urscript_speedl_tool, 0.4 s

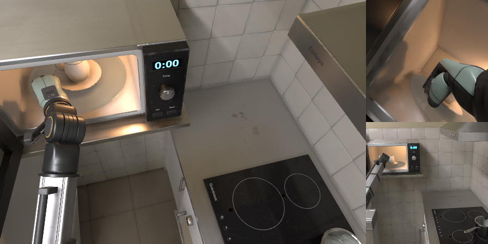R -340 623 495, -30 81 51, -40 -59 70, 0, tips 21 44 80, 17 48 125, 6 44 75, -10 40 66. Camera 1045, 7 83 56, 100 -8 0

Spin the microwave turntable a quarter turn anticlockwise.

speedl(in_tool([-0.003, -0.033, 0.032, 0.00, -0.01, 0.00]), a=5)
rq_move(255)
set_thumb([0.000, 0.000, 0.000])
set_index([0.000, 0.000, 0.000])
set_middle([0.000, 0.000, 0.000])
set_ring([0.000, 0.000, 0.000])
